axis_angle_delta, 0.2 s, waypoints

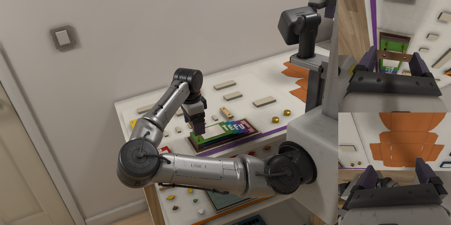R 402 -372 273, 0 0 -100, 0 -100 0, 94. L 355 287 94, 0 0 -100, 98 -21 0, 79. Base. Camera -381 684 684, 78 -33 -53, -48 -86 -16

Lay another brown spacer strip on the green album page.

right position: 0.0 0.0 0.0
left position: 0.0 0.0 -0.3; rotation: 0.08 0.71 0.70 0.1; gripper: 7.0
base: 0.0 0.0 0.0
